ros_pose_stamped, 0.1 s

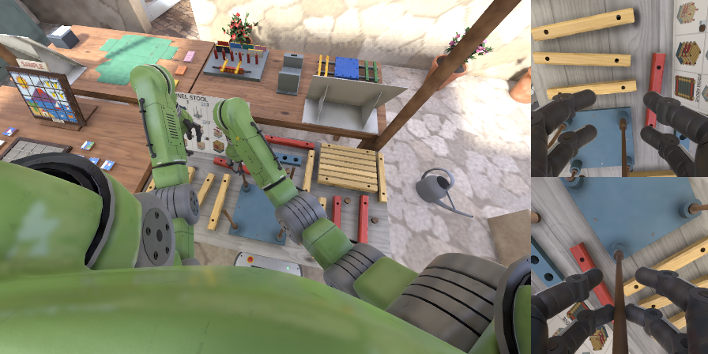R 430 170 280, 0 -1 -100, -87 49 0, 28, tips 19 -22 146, 18 22 146, -18 10 143, -18 -11 143. L 444 367 332, 0 0 -100, 99 -11 0, 42, tips 18 29 147, 18 -29 147, -18 -29 146, -18 29 147. Base. Camera 94 15 904, 43 9 -90, 20 -98 0
right_pose: {position: {x: 0.4298, y: 0.1702, z: 0.2795}, orientation: {x: 0.504, y: -0.864, z: 0.003, w: 0.002}}
right_gripper: {position: 0.0277}
right_thumb: {thumb_x: 0.0186, thumb_y: -0.0216, thumb_z: 0.1462}
right_index: {index_x: 0.0184, index_y: 0.0220, index_z: 0.1463}
right_middle: {middle_x: -0.0184, middle_y: 0.0105, middle_z: 0.1433}
right_ring: {ring_x: -0.0184, ring_y: -0.0109, ring_z: 0.1430}
left_pose: {position: {x: 0.4437, y: 0.3669, z: 0.3315}, orientation: {x: 0.745, y: 0.667, z: 0.000, w: 0.001}}
left_gripper: {position: 0.0418}
left_thumb: {thumb_x: 0.0184, thumb_y: 0.0286, thumb_z: 0.1469}
left_index: {index_x: 0.0184, index_y: -0.0292, index_z: 0.1470}
left_middle: {middle_x: -0.0184, middle_y: -0.0292, middle_z: 0.1464}
left_ring: {ring_x: -0.0184, ring_y: 0.0289, ring_z: 0.1466}
base: {forward: 0.0000, left: 0.0000, turn_left: 0.000}

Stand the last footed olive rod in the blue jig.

right_pose: {position: {x: 0.4309, y: 0.1681, z: 0.2650}, orientation: {x: 0.503, y: -0.864, z: 0.003, w: 0.002}}
right_thumb: {thumb_x: 0.0186, thumb_y: -0.0222, thumb_z: 0.1463}
right_index: {index_x: 0.0184, index_y: 0.0221, index_z: 0.1468}
right_middle: {middle_x: -0.0184, middle_y: -0.0052, middle_z: 0.1356}
right_ring: {ring_x: -0.0184, ring_y: 0.0047, ring_z: 0.1353}
left_pose: {position: {x: 0.4437, y: 0.3670, z: 0.3315}, orientation: {x: 0.745, y: 0.667, z: 0.000, w: 0.001}}
left_thumb: {thumb_x: 0.0184, thumb_y: 0.0282, thumb_z: 0.1469}
left_index: {index_x: 0.0184, index_y: -0.0288, index_z: 0.1469}
left_middle: {middle_x: -0.0184, middle_y: -0.0288, middle_z: 0.1463}
left_ring: {ring_x: -0.0184, ring_y: 0.0285, ring_z: 0.1465}
base: {forward: 0.0000, left: -0.0001, turn_left: 0.000}
